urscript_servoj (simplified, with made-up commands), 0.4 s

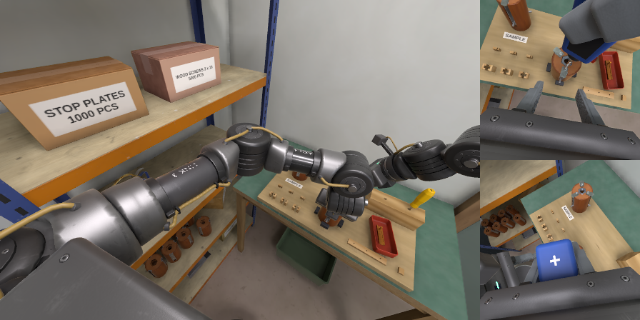R joints 100 33 -107 93 -43 5 95, 639 -133 298, 31 48 -82, 85 -52 1, 42. L joints 83 -11 -94 77 -75 -37 160, 572 -115 207, 53 -13 -84, -23 -97 0, 59. Torso joints 925. Base. Camera 124 35 740, 68 31 -67, 41 -91 0
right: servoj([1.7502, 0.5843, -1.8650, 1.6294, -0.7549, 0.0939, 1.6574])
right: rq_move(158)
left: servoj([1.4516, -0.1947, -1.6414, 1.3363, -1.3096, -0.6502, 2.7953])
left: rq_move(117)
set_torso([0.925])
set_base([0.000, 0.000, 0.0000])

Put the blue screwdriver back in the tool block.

right: servoj([1.7636, 0.5956, -1.8619, 1.6153, -0.7519, 0.1597, 1.5961])
right: rq_move(181)
left: servoj([1.4527, -0.1932, -1.6402, 1.3414, -1.3127, -0.6510, 2.7995])
set_base([0.000, 0.000, 0.0002])
